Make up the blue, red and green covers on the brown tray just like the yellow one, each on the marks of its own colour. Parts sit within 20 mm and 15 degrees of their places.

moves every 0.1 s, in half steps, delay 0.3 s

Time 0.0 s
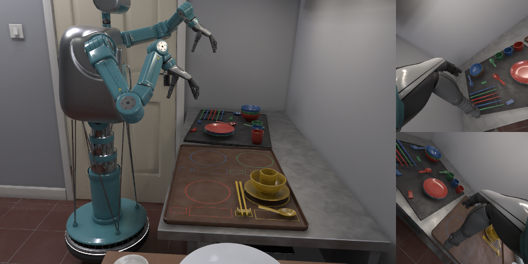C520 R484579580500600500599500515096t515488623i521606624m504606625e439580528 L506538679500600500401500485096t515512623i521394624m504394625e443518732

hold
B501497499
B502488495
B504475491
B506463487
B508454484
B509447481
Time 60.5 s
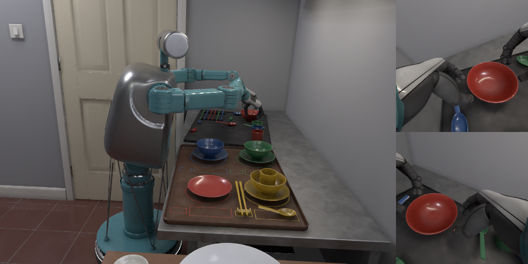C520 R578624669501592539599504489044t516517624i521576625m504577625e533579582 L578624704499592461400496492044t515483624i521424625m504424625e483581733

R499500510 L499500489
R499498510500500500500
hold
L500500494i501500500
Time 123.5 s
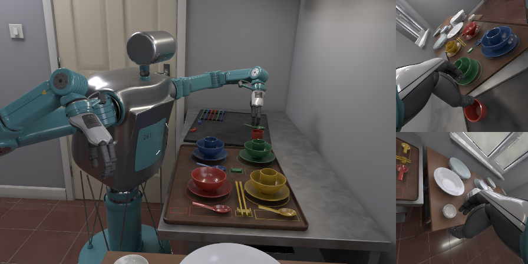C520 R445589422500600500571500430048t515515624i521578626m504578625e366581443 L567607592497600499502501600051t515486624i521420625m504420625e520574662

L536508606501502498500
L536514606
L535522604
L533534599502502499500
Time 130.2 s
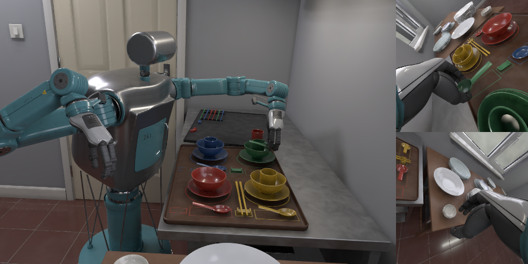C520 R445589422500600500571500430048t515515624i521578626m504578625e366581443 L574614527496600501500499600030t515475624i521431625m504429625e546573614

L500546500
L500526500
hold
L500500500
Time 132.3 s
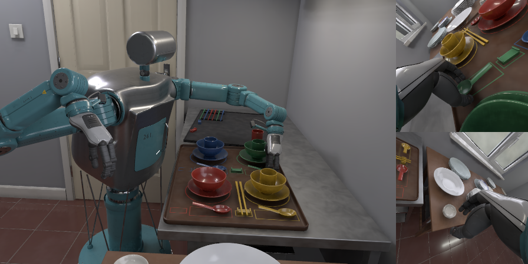C520 R445589422500600500571500430048t515515624i521578626m504578625e366580443 L574634521496600500499500600047t515484624i521422625m504422625e546581609

L504418562500468500500t500497500i500505500m500505500
L504442582500466500500t500497500i500505500m500505500
L504466599500466500500t500497500
L505486607500466500500t500501500i500501500m501500500
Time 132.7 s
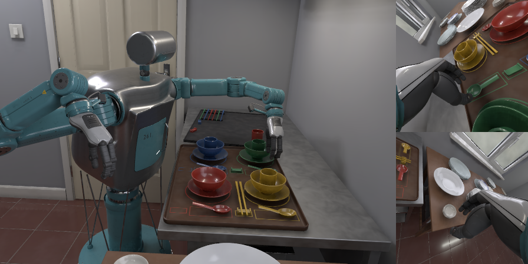C520 R445589422500600500571500430048t515515624i521578626m504578625e366580443 L574616525496600500484499599038t515479624i521426625m504426625e546572615

L505496609502466499500t500496499i500504499m500501499e459500594
L505500609502468499500t500499500i499500500m500501500e455502586
L505500607502468499500t500498500i500502500m500501500e449502582
L505500609502468499500t501495499i500504499m500502500
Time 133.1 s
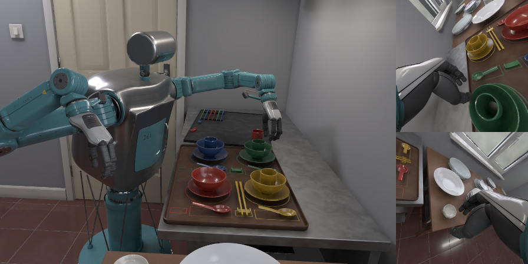C520 R445589422500600500571500430048t515515624i521578626m504578625e366581443 L575607545497600499460500592031t515477624i521431625m504431625e540568634

L505500609502468499500t500500501i500499500m500499500
L505502609502466499500m500499500
L505502609502466499500
L505504609502466499500
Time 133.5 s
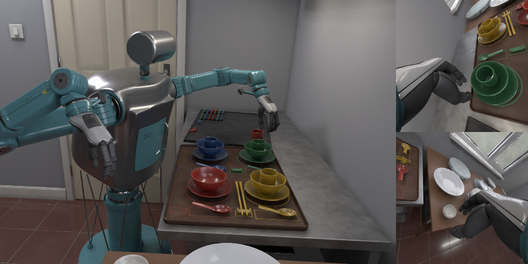C520 R445589422500600500571500430048t515515624i521578626m504578625e366580443 L576607568498600499439500579027t515475624i521434625m504432625e529568652

L505508607502468499500
L507514607502468499500
L507522607502466499500
L504534599500466500500e444520529
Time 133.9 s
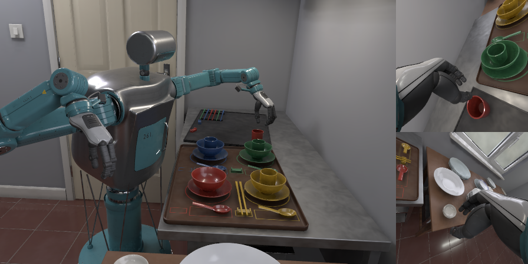C520 R444589422500600500571500430048t515515624i521578626m504578625e366580443 L577608592499600499421500562029t515476625i521432625m504431625e516572665

L503550589502468499500e451520525
L503560568502472499500e463516517
L501560539502476499500e478508511
L499546519502484499500e491504505
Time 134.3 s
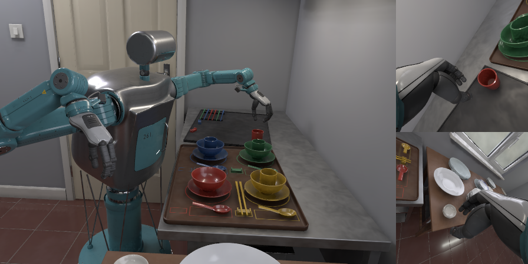C520 R444589422500600500571500430048t515515624i521578626m504578625e366580443 L578612614500600499409500540029t515476625i521431625m504431625e503576673

L502522506e499502502
hold
hold
hold
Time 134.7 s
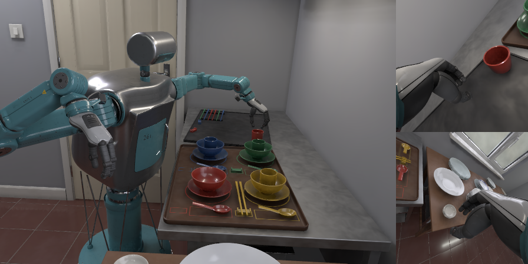C520 R445589422500600500571500430048t515515624i521578626m504578625e366581442 L578624624500600500403500524029t515476625i521431625m504431625e498579675

B499500501
B492498506
B480494516
B467490527
B457486536
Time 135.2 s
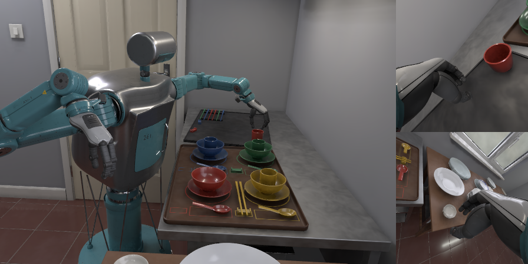C520 R445589422500600500571500430048t515515624i521578626m504578625e366581442 L578625625500600500403500523029t515476625i521431625m504431625e498579675

B449483542
B445481546
B445481546
B448483543
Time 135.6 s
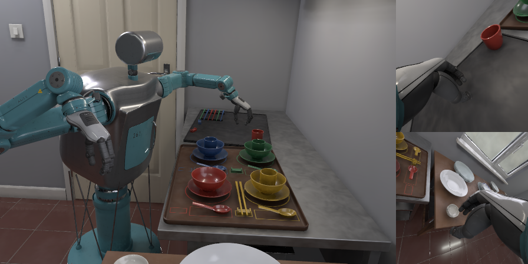C520 R441589427500600500577500437048t515515624i521578626m504578625e362581440 L555625641500600500401500514029t515476625i521431625m504431625e475579683

B455485537
B466489529
B478493520
B491497509
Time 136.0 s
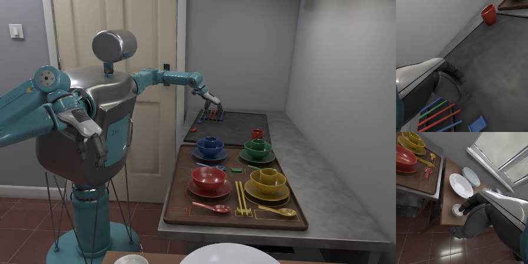C520 R434589433500600500585500448048t515515624i521578626m504578625e354581436 L518624661500600500400500501029t515476625i521431625m504431625e432579692

L502502500
hold
hold
hold
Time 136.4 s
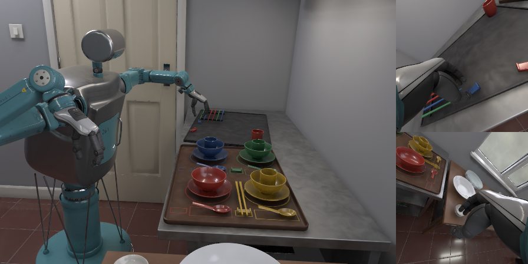C520 R432589435500600500588500452048t515515624i521578626m504578625e351581433 L504624667500600500400500496029t515476625i521431625m504431625e412579694

hold
hold
L498522498
L498542496
L498544498
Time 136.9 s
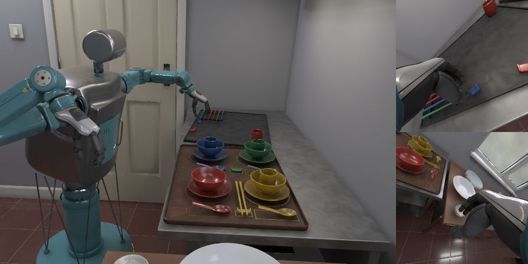C520 R432589435500600500588500452048t515515624i521578626m504578625e351581433 L505625667500600500400500496029t515476625i521431625m504431625e413579694

L500534498t500495499i500502500m500502500
L500522500t500490499i500508500m500508500
L500512500t500489500i500511500m500511500
Lt500496500i500502500m500501500
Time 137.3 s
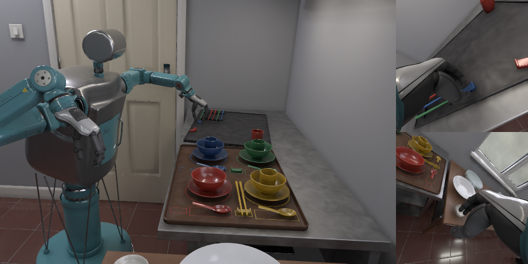C520 R432589435500600500588500452048t515515624i521578626m504578625e351581433 L504631666500600500400500496029t515476625i521431625m504431625e413579694

Lt501494498i500503498m500500499
Lt501491497i500504498
L500500500i500505498m500502499
L500494500i500506498m500503499
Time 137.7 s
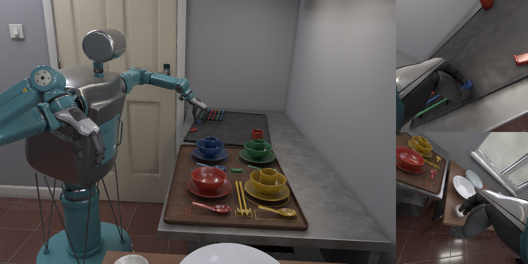C520 R432589435500600500588500452048t515515624i521578626m504578625e351581433 L504634666500600500400500496015t515468625i521438626m504438626e413579694

L500484500t501492498
L500464500
L500448500
L500462500
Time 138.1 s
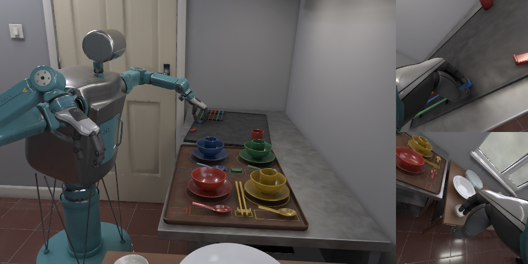C520 R432589435500600500588500452048t515515624i521578626m504578625e351581433 L504634666500600500400500496014t515466624i521438625m504436625e413579694

L500486500
hold
hold
hold
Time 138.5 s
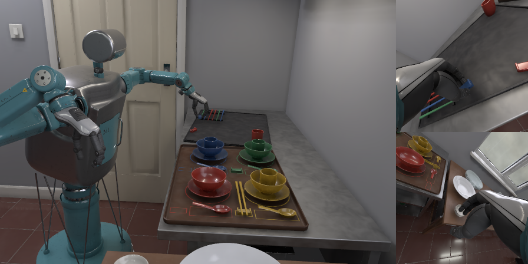C520 R432589435500600500588500452048t515515624i521578626m504578625e351581433 L504626666500600500400500496014t515466624i521438625m504437625e412578694

hold
L502500500
hold
L502500500
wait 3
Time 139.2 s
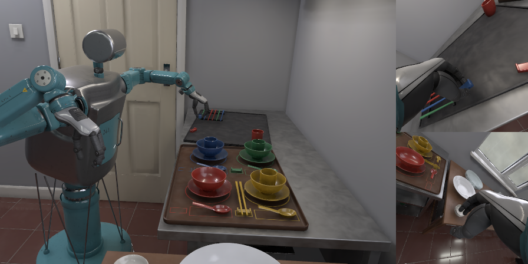C520 R432589435500600500588500452048t515515624i521578626m504578625e351581433 L504626666500600500400500496014t515466624i521438625m504437625e413578694

L498474484500510500500
L496450464500520500500
L494446436500528500500
L493458412500530500500
L491472398500532500500
L489482392498532500500
